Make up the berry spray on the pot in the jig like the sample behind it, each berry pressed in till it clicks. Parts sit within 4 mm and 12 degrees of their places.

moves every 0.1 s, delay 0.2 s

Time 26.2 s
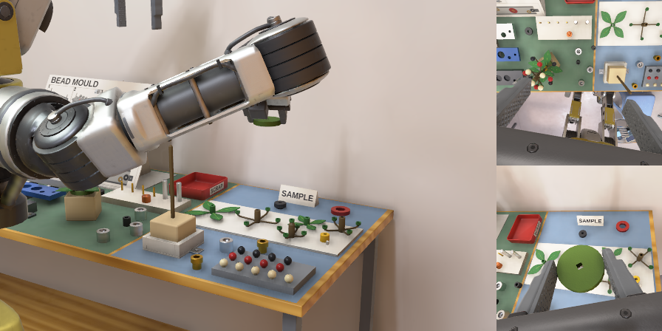C516 R509566560508562578599500490054e515523447 L443524599500600500574500433110e383494568

R480505498500481500500
R480504497500481500500
R479505497500481500500
R479505496500481500500
R480505496500482500500
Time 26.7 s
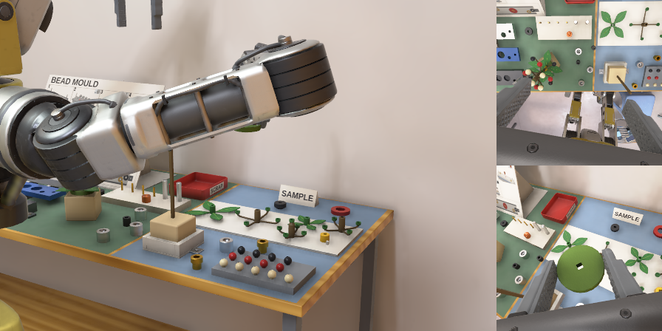C516 R499569559484562577598500521054e517530446 L443524599500600500574500433110e383494568

R480504496500482500500
R480505496500481500500
R480505496501481500500
R480504496501482500500
R483503496500484500500e501506509
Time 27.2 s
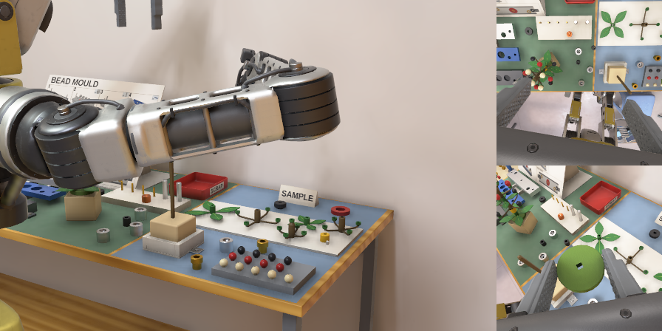C516 R488571557458562567585500552054e519538449 L443524599500600500574500433110e383494568

R487503496500487500500e500502509
R493502498500493500500e500501505
Re500501503
hold
hold
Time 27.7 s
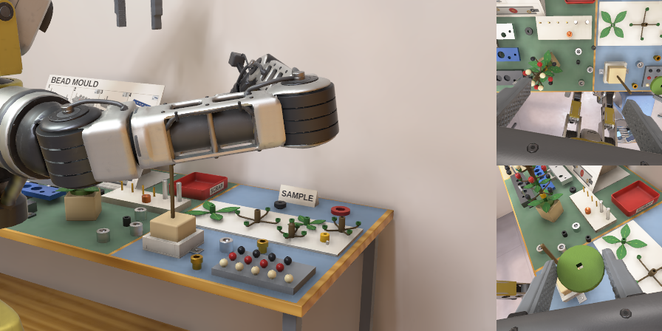C516 R482572556447561558574500567054e520540452 L443524599500600500574500433110e383494568

hold
R488501500
R475501501
R466501502500499499500
R463500502
R467500501
R475501500
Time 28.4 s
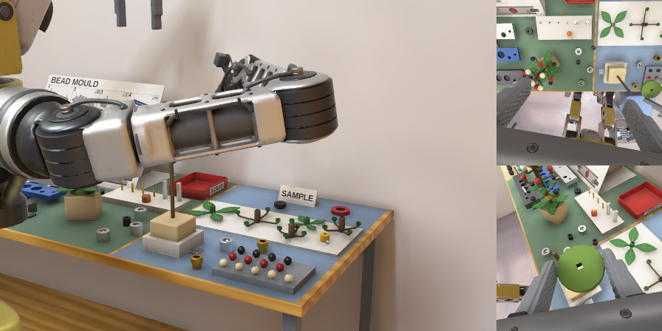C516 R471573556447562558574500568054e519537455 L443524599500600500574500433110e383494568

R486503500
R495506500
R500507500
R501507500
R501507500
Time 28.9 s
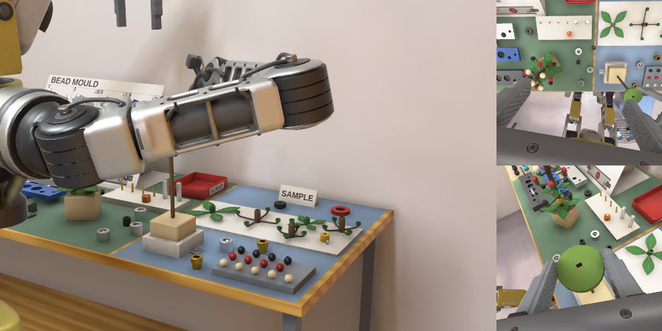C516 R462575557447562558574500568054e519536458 L443524599500600500574500433110e383494568

R500507500
R500505500
hold
hold
hold
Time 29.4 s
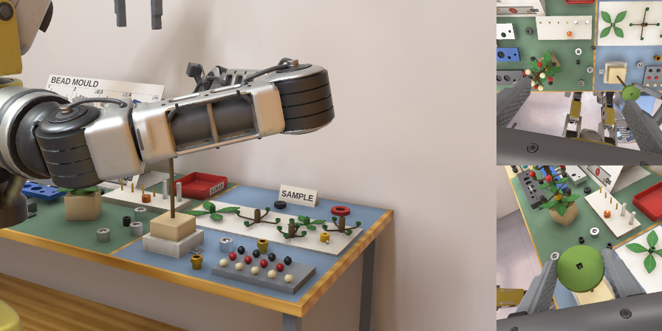C516 R462578557447562558574500568054e519537458 L443524599500600500574500433110e383494568

hold
R500512500
R500525500
R500532500
R500533500e501512505
R500533500e501510504
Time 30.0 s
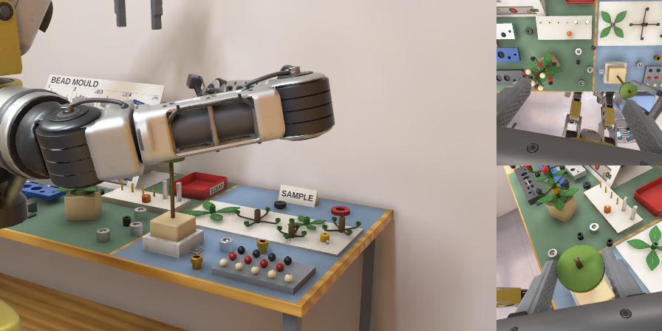C516 R462586557447562558574500568054e519541459 L443524599500600500574500433110e383494568

R500533500
R500533500
R500533500
R500531500
R500529500
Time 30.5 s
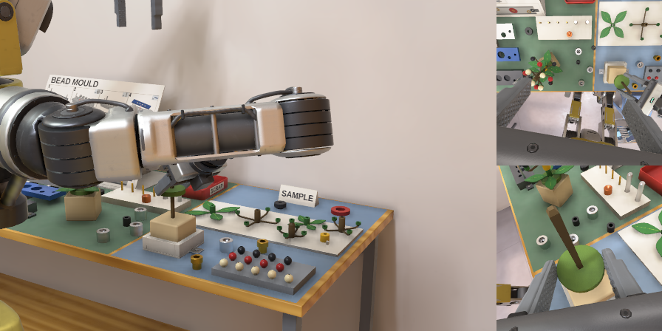C516 R462604557447562558574500568054e520549462 L443524599500600500574500433110e383494568

R500522500
R500514500500500500520
R500506500
hold
hold
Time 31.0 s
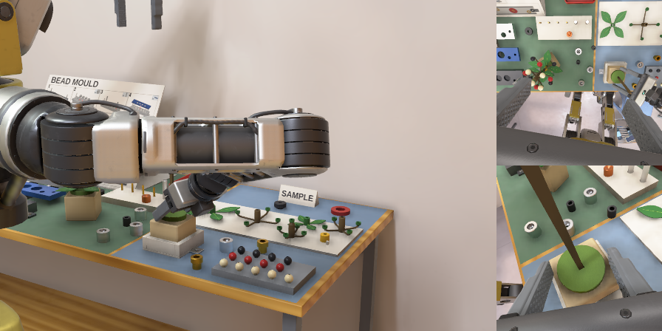C516 R462614557447562558573500568074e519555463 L443524599500600500574500433110e383494568

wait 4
R510490491 L487500500e484500506
R521481485500501500460 L474500499e468501512
R532484498499504499460 L463499499e459504515
R539494518498508499464 L459500499e457505512
R542502532498510499500 L458500501
